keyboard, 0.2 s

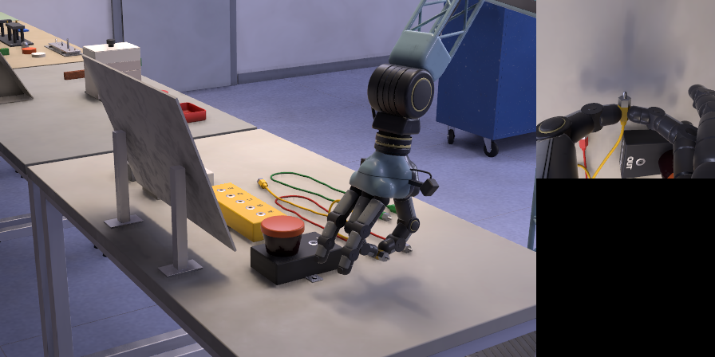R 185 592 1333, -11 99 -13, -81 -17 -56, 6, tips 0 -17 159, 30 96 176, 0 12 161, -30 96 176. Camera 647, 0 33 95, 100 0 0

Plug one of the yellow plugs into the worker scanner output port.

> f5 s2 e1 x6
